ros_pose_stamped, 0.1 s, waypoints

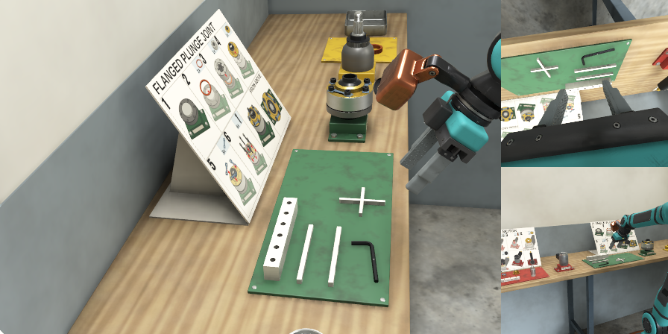R 529 -87 944, 58 1 -81, -1 100 0, 60. Camera 654 687 1427, 13 -85 -51, -99 -11 -8
pose: {position: {x: 0.5291, y: -0.0867, z: 0.9444}, orientation: {x: -0.005, y: 0.952, z: 0.004, w: 0.307}}
gripper: {position: 0.0596}

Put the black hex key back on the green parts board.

pose: {position: {x: 0.5255, y: -0.0866, z: 0.9492}, orientation: {x: -0.005, y: 0.953, z: 0.005, w: 0.302}}
